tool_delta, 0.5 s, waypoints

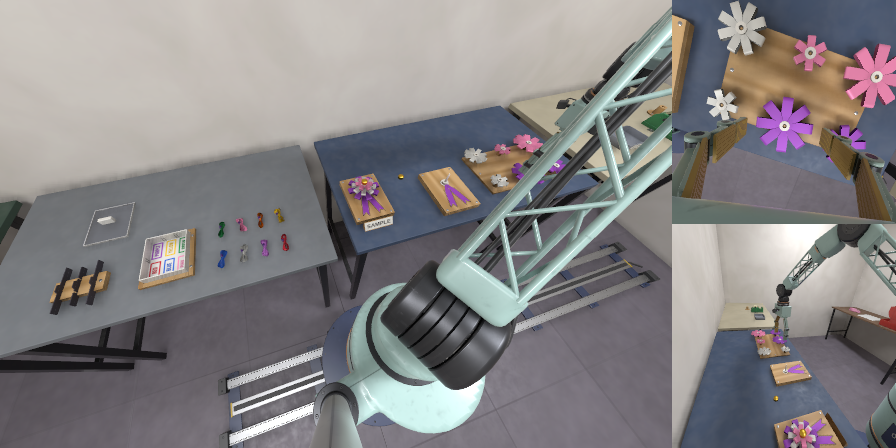R 785 609 669, -1 100 -1, 88 2 47, 138. Base. Camera 689, 0 84 54, 100 0 0

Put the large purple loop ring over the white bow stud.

R501501511498500500500 B500500500
